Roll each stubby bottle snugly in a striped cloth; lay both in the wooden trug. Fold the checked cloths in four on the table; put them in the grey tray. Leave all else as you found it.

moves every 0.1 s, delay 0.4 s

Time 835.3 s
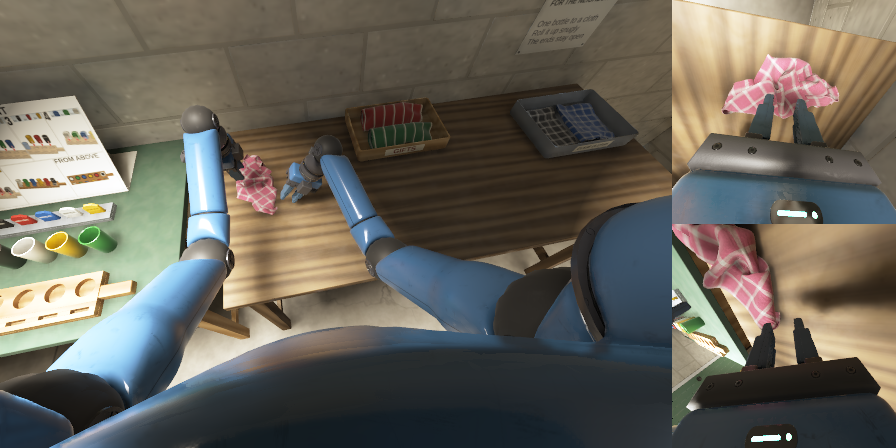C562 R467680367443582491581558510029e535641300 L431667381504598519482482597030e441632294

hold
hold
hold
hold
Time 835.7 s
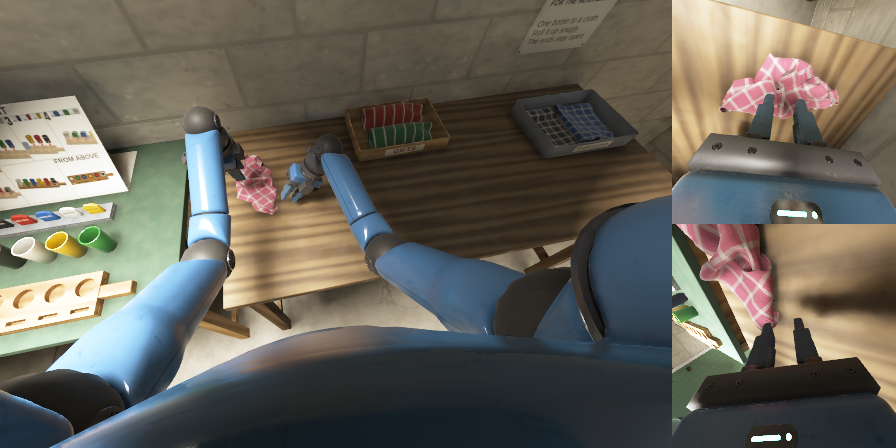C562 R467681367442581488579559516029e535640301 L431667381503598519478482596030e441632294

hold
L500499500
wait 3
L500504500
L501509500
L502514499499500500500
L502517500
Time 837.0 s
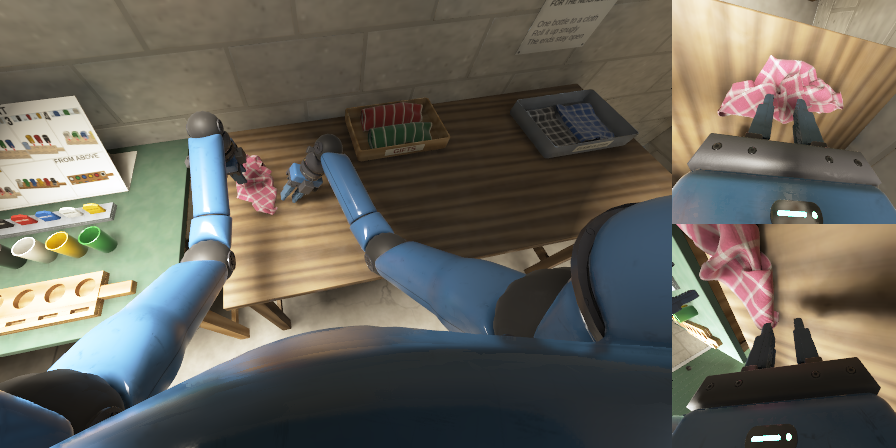C562 R467681367442581488579559517029e535639302 L431672381503598518478483596030e442632293

L501508499
hold
L500500500
L500500500500500500493
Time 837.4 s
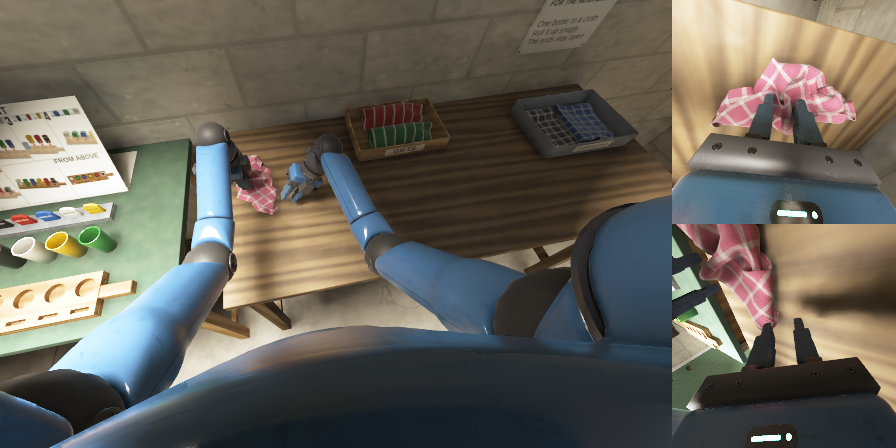C562 R467681367442581488579559517029e535639302 L432680381503599517478484596030e442633293

hold
L500500500500500500497
hold
hold
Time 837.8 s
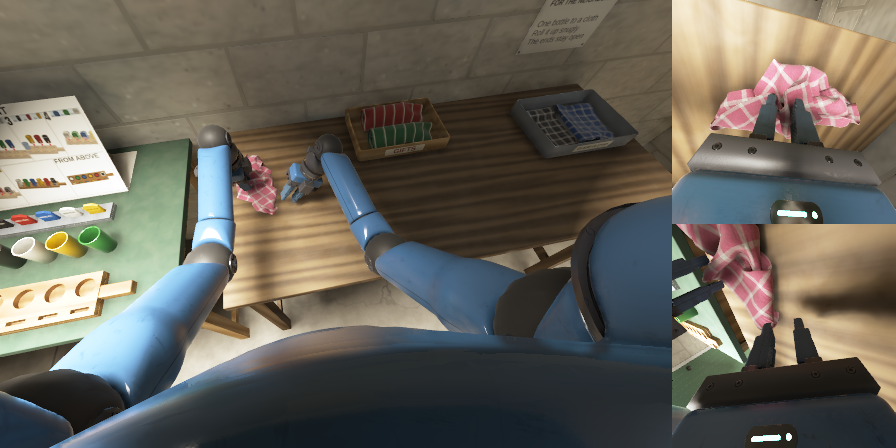C562 R467681367442581488579559517029e535639302 L432681381503599517478484596020e442633292

hold
L500499499500500500494
hold
hold
hold
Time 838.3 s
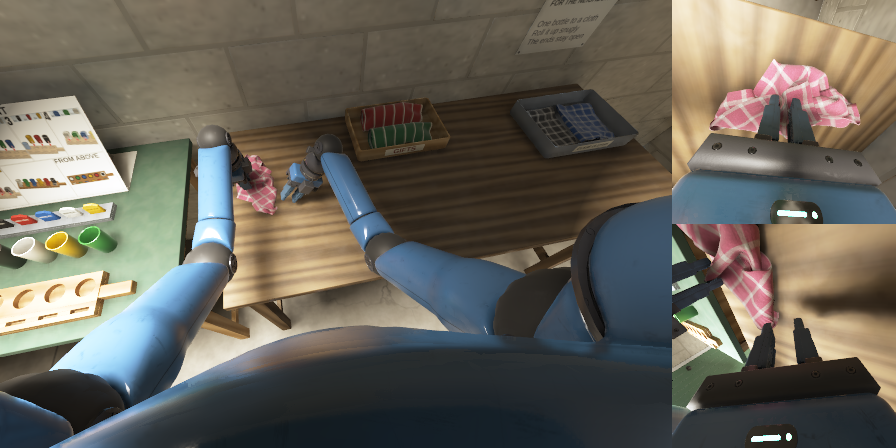C562 R467681367442581488579559517029e535639302 L432681381503599517478484596016e442633292

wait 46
L500500500500500500497
L500500500500500500497
L500499500500500500497
L501499500500500500497
L501499500500500500497
hold
hold
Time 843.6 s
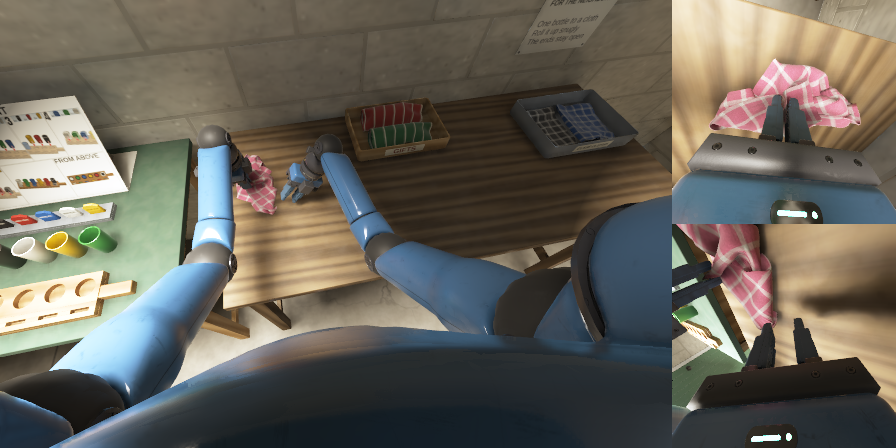C562 R467681367442581488579559517029e535639302 L432681381503599517478484596010e442633292

L500500500500500500504
hold
hold
hold
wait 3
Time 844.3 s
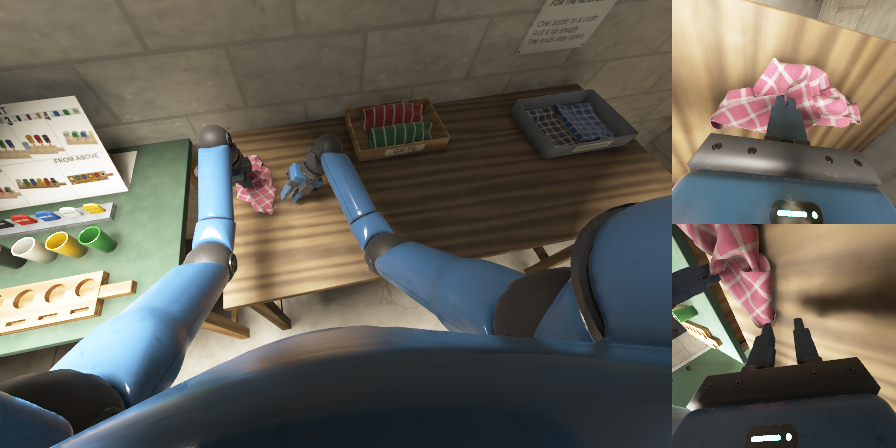C562 R467681367442581488579559517029e535639302 L433681381503599517478484596003e442633293

R500498499 L500498499
R500494499e500495499 L500494499e500495499
R500488500e500488500 L500488500e500488500
R500482500e500483500 L500482500e500482500
R501478499e500481500 L500478499e500481500
R501475499e500480500 L500475499e500480500
R500477500e500480500 L500478500e500480500
R500480500e500480500 L500480500e500480500
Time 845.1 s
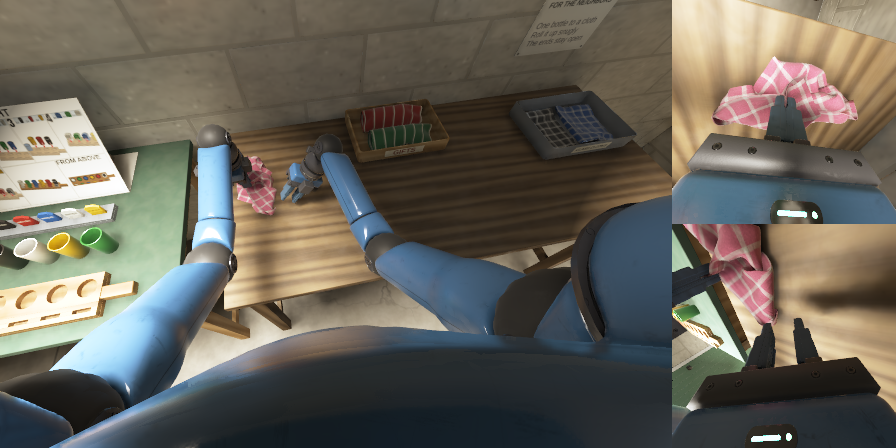C562 R467681367442581488579559517029e535639302 L432681381503599517478484596003e442633292

R500481500e500480500 L500481500e500480500
R500480500e500480500 L500480500e500480500
R500479500e500480500 L500479500e500480500
R500479500e500480500 L500479500e500480500
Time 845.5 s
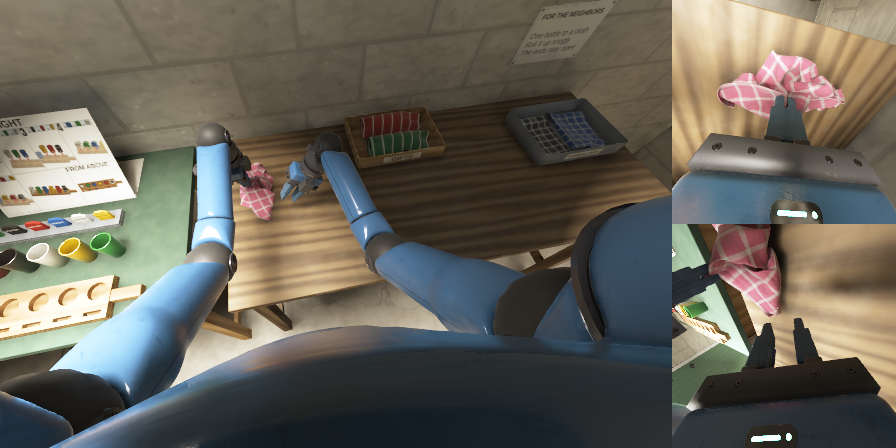C562 R467679367442581488579559517029e535640302 L432679381503599517478484596003e442633293

R500481500e500480500 L500481500e500481500
R500482500e500481500 L500481500e500481499
R500481500e500481500 L500481500e500481499
R500480500e500481500 L500480499e500481499
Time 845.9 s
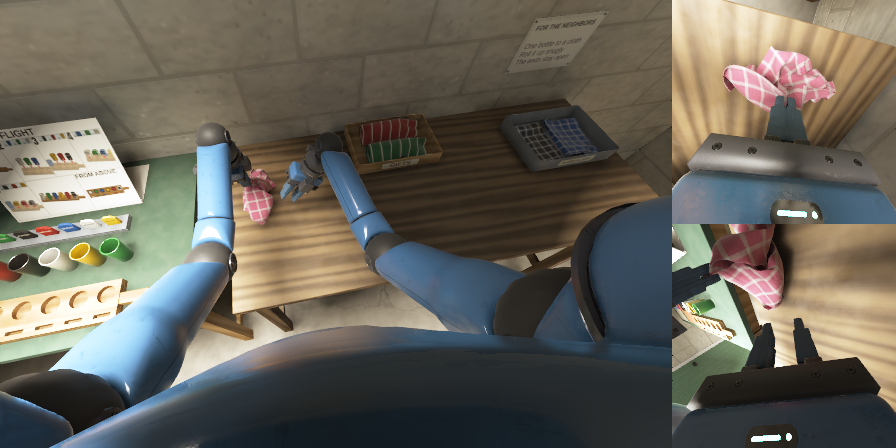C562 R467679367442581488579559517029e535639302 L432679381503599517478484596003e442633293

R500481499e500481499 L500481499e500481499
R500480499e500480499 L500480500e500480500
R500480500e500480500 L500480500e500480500
R500483500e500481500 L500482500e500481499
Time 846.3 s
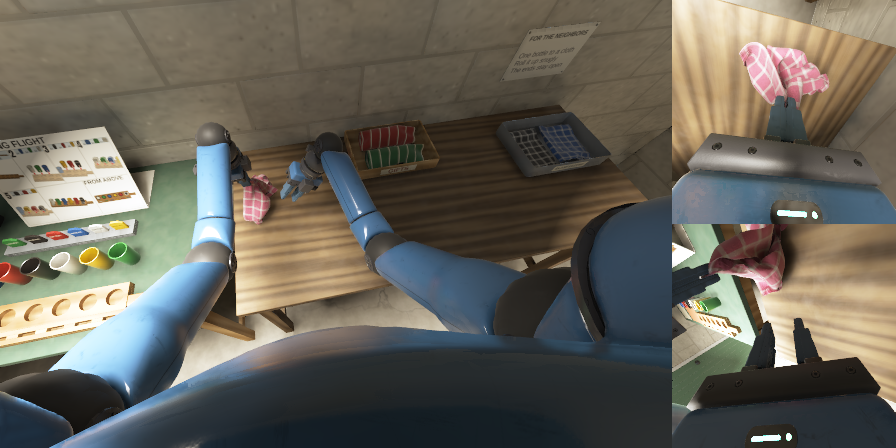C562 R467679367442581488579559517029e535639302 L432680381503599517478484596003e442633293

R500488500e500482499 L500488499e500482499
R500494500e500489499 L500494500e500490499
hold
hold
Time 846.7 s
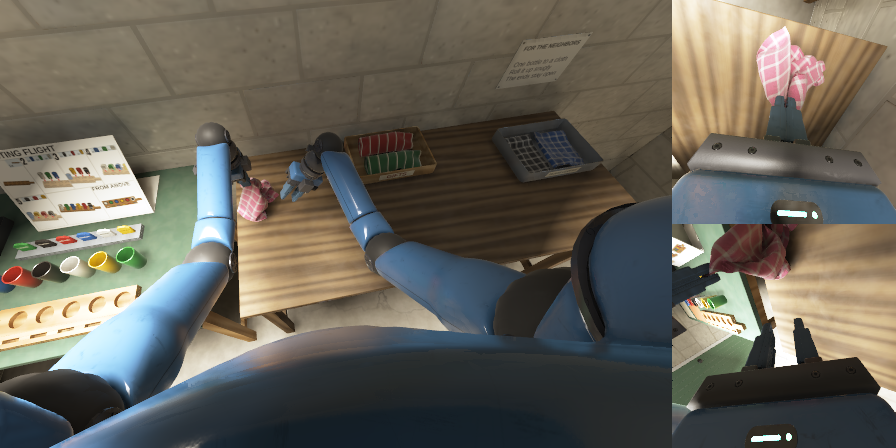C562 R467679367442581488579559517029e535639302 L432680381503599517478484596003e442633293

L500499500
hold
hold
hold
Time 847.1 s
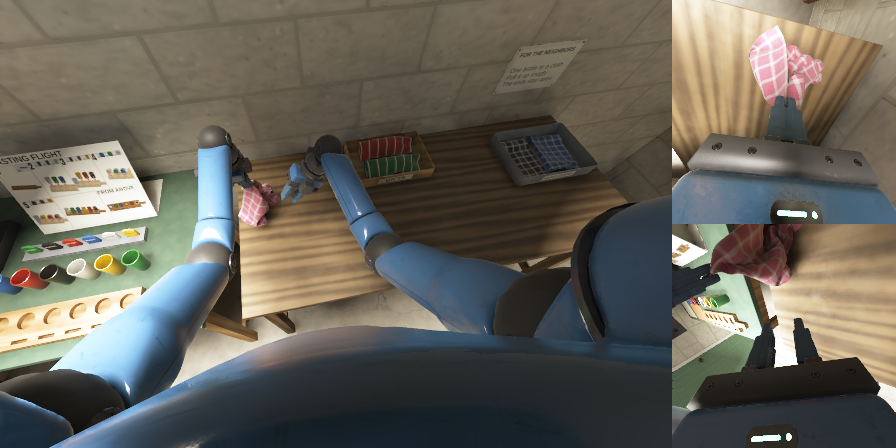C562 R467681367442581488579559517029e535640302 L432682381503599517478484596003e442633293

hold
hold
hold
hold
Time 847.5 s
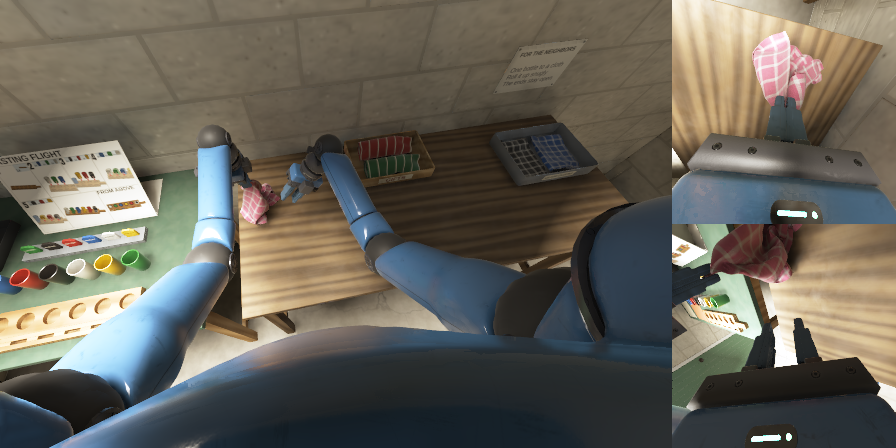C562 R467681367442581488579559517029e535639302 L432681381503599517478484596003e442633292

hold
hold
hold
hold
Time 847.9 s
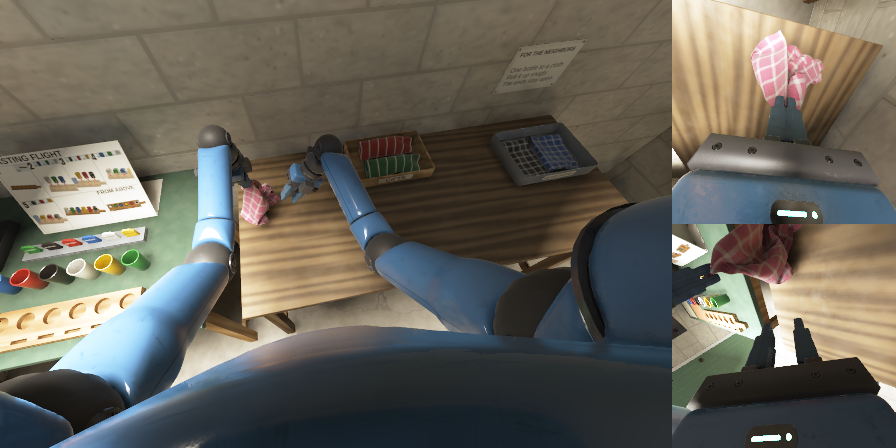C562 R467681367442581488579559517029e535639302 L432681381503599517478484596003e442633293

hold
hold
hold
hold
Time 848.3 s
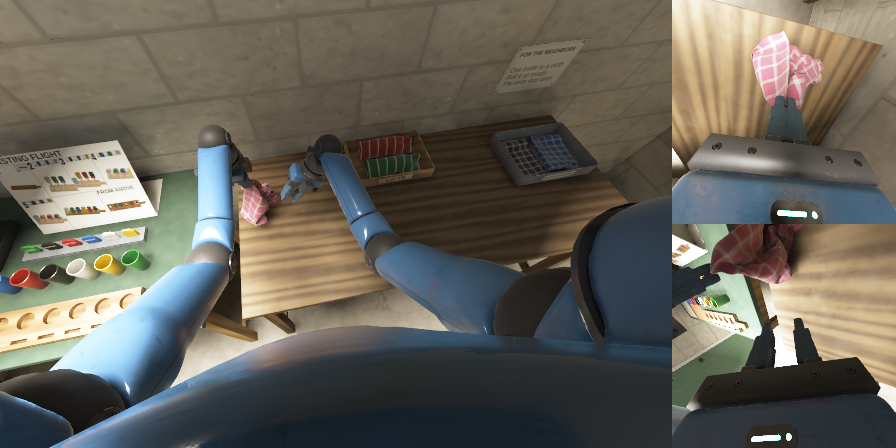C562 R467681367442581488579559517029e535639302 L432681381503599517478484596003e442633293

R500498499 L501498499
R500494499e500495499 L501494499e500495499
R500493500e500492500 L500492500e500492500
R500495500e500495500 Le500494500
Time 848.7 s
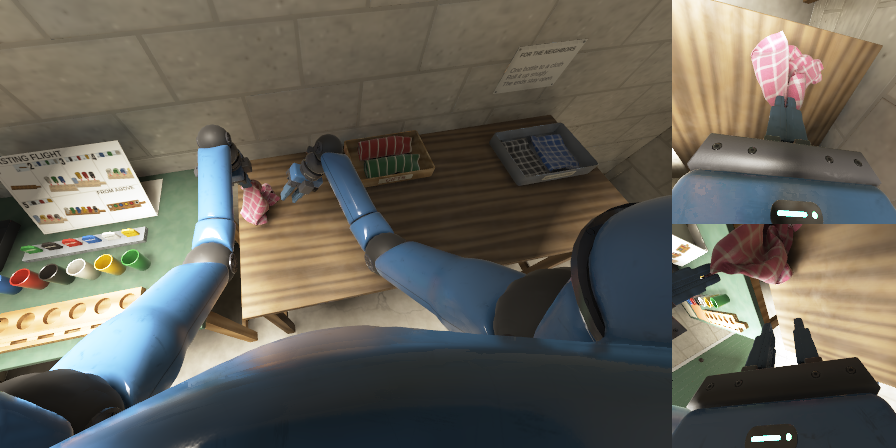C562 R467681367442581488579559517029e535639302 L432681381503599517478484596003e442633292

hold
hold
hold
hold
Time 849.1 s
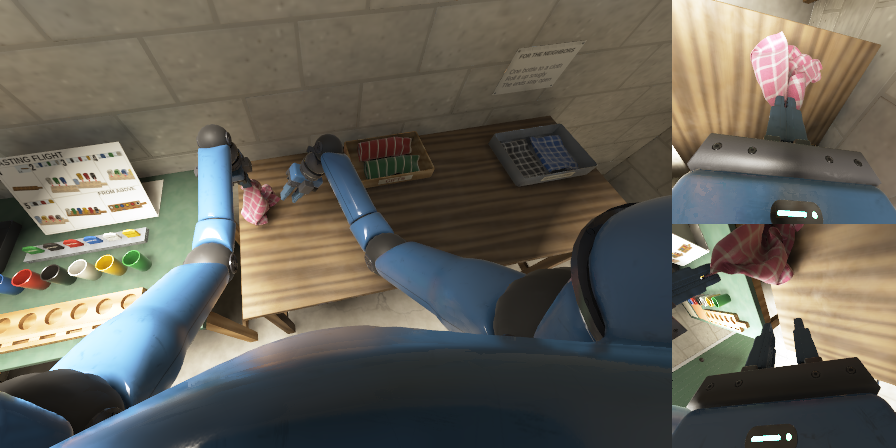C562 R467681367442581488579559517029e535639302 L432681381503599517478484596003e442633292

hold
hold
R502499499499501500500 L501498499500499499500
R504499498498503501500 L501496499500496499500
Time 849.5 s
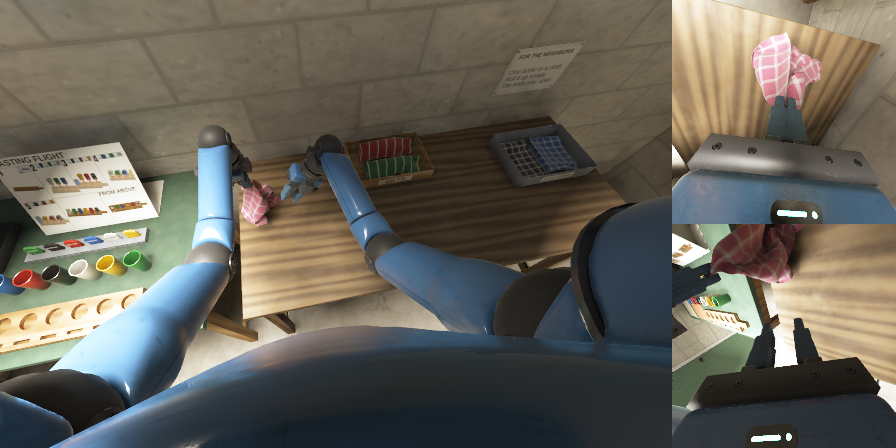C562 R467681367442581488579559517029e535640302 L432681381503599517478484596003e442633292

R506498496497506502500 L502493498501492499500
R509497494496508502503 L504490498501489498500
R511496493494510503500 L504487497501486497500
R512496493493512503500 L504485497500483497500
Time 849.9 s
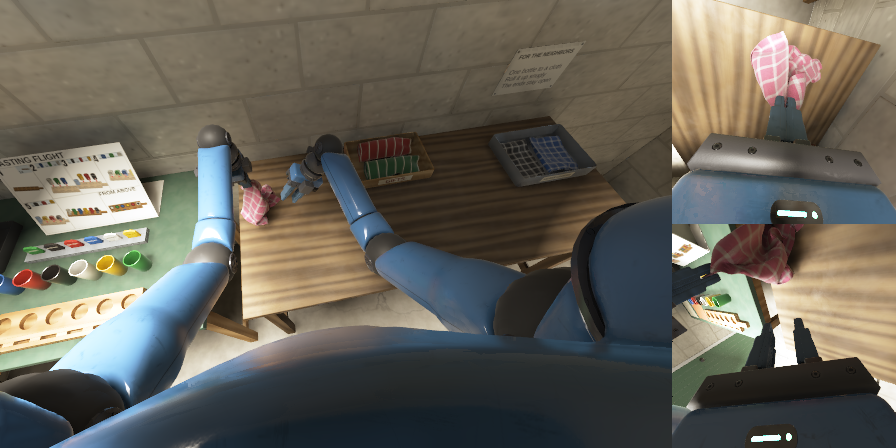C562 R467681367442581488579559516029e535640302 L433681381504599517478485596003e442633293

R513496492493512503500 L505486497500483497500
R513496492493512504505 L504486497501483497500
R513496493493512504500 L504486497501483497500
R513496493493512503500 L504486497500483497500
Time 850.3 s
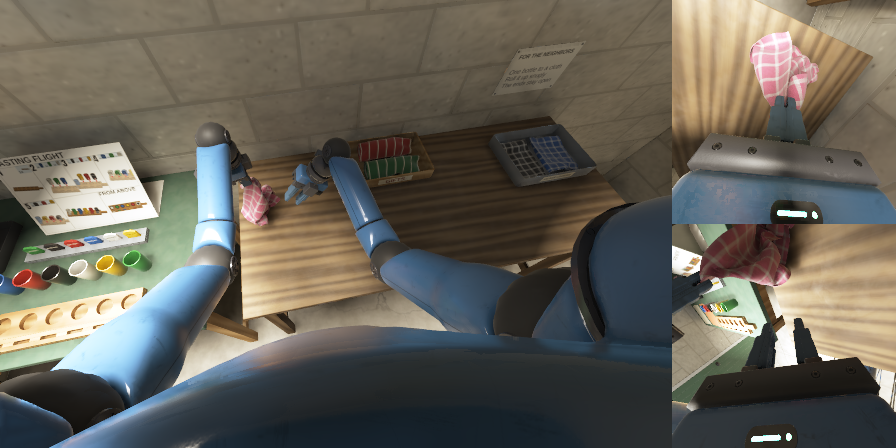C562 R471680365438578490578562502029e538643298 L434677380504598519462484591003e443634291

R513496493493512503500 L504486497501483497500
R513496493493512503500 L504486496501483497500
R513496492493512503500 L504486496500483497500
R513496492493512503504 L504485497500483497500
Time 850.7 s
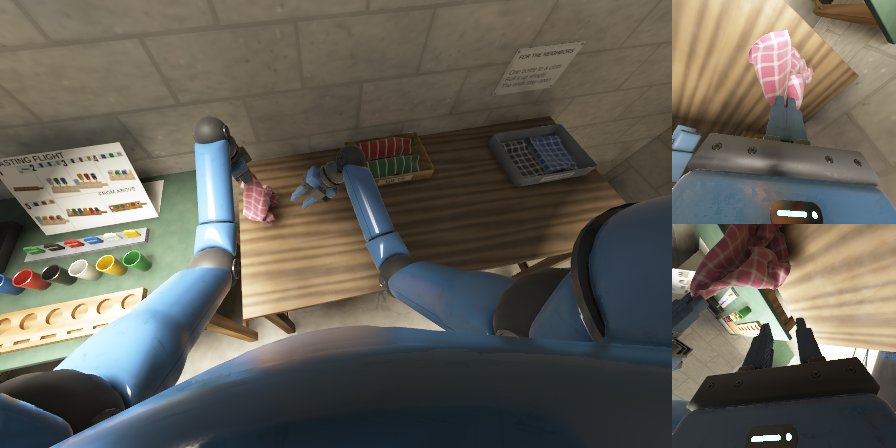C562 R477678362433574494573565481034e543647291 L436671379503598520438486577003e444635290

R513496493493512504500 L504485498501483497500
R513497493493512504505 L504486497501483497500
R514497493492512503500 L504486497501483497500
R513496493492512503506 L504486497501483497500
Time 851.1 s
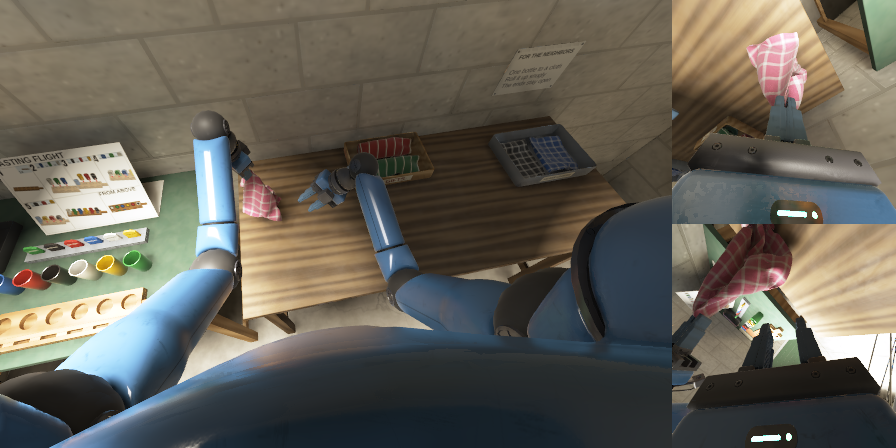C562 R483676358429570499565565460034e548651284 L437665377502598522419489558003e445636290

R512497494493512504500 L504487497501483497500
R511499495493511504500 L504489496501483497500
R509501495492509505500 L505491496501483496500
R507502496492508506500 L505493496501484496500
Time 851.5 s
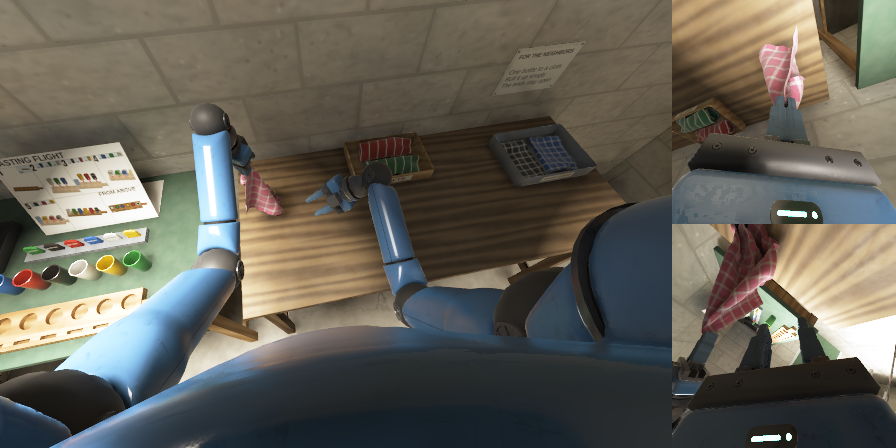C562 R489675355426567505552563442039e551653276 L439658376500597524407492535003e446636290

R505504497492508506503 L505495496501484496500
R503505498492508506500 L505496496502483495500
R503506498491508507500 L505497496502483495500
R503505498491507507500 L506497496501483495500
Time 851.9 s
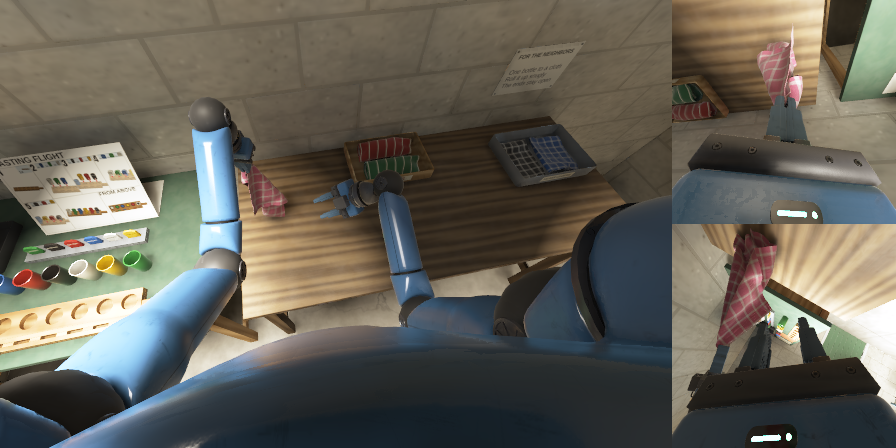C562 R494674353423562510537558427040e554655270 L441653375499597525400497508003e447636290

R504505498492507507500 L506496496501484496500
R504505498492508507500 L506496496502484496500
R504506498491508506503 L506497495502483495500
R504505498491507506500 L505496495502483495500
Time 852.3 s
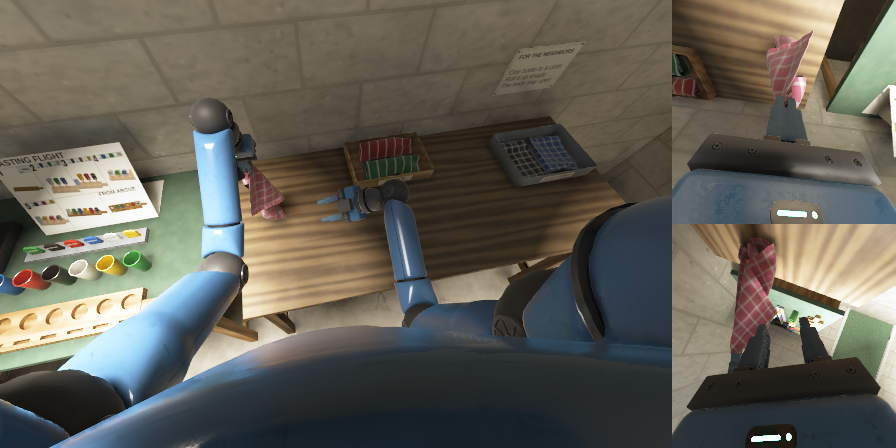C562 R496677352418556513522550416043e555656266 L443652373499596527402504483003e448637289

R503505498492507507500 L505496496502484496500
R503505499492508507504 L505496496502484496500
R504505499492508507500 L505497496501483496500
R504505498492507507500 L505496496501483495500
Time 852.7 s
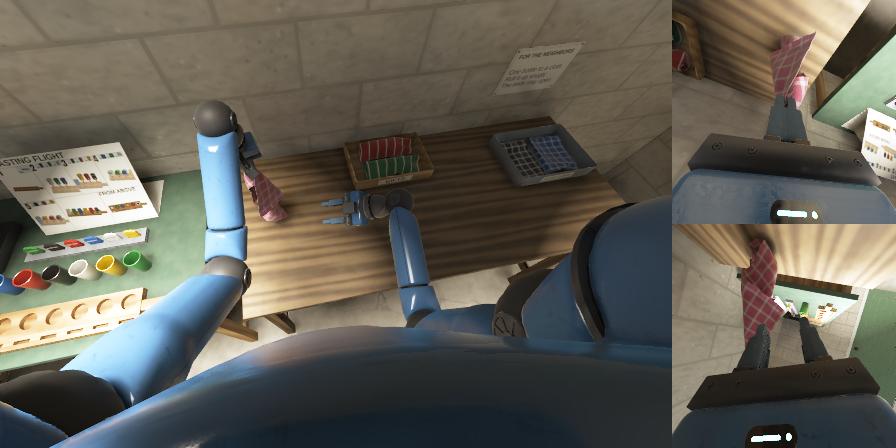C562 R497679351414549515506540409043e556656263 L446650371498596529410511458003e449638287

R504506498491507507500 L505496496502483495500
R504506499491508507500 L505496495502484496500
R504505498492508507503 L505496495502484496500
R504505498492507506500 L506497496501484495500
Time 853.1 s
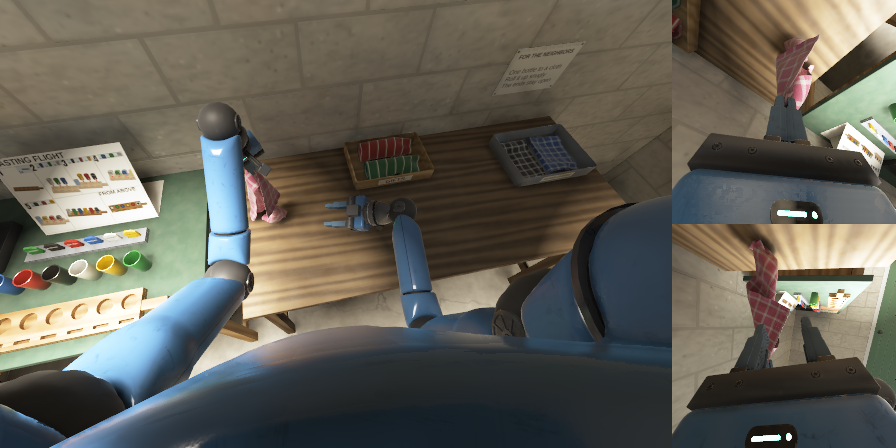C562 R499681351411542520492528404047e557656259 L448649369497595531424518437003e451639286

R504505499492506506500 L505497496501485496500
R503504499493506505500 L504498498502487497500
R502503499496504503500 L503499499502491498500
R501501500498502502500 L501499499501495498500
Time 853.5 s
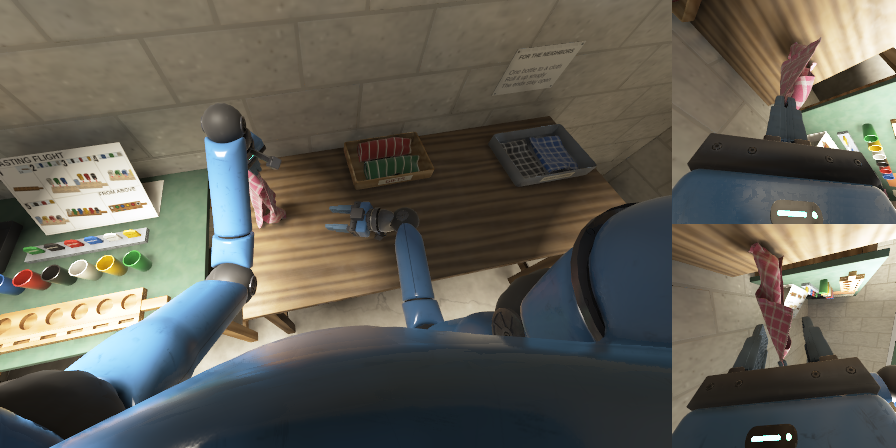C562 R501684350410535525478513403050e557657256 L450647367495594533444525421003e452640284

R501500500499501501500
L500500499500499500500
hold
L501499500
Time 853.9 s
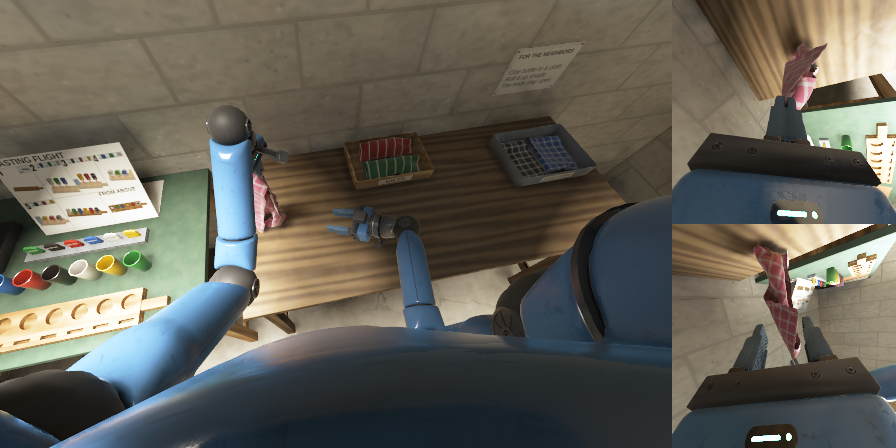C562 R502686350410531529470501405050e557657253 L452646366493594534462529412003e453641284

hold
hold
hold
hold
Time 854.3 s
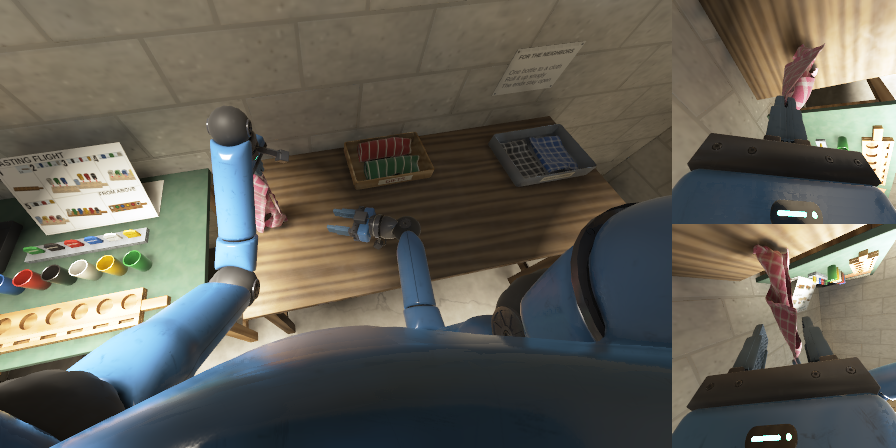C562 R502686350410531530469500405050e557657253 L452646366493594534464530411003e454641283

hold
hold
hold
hold
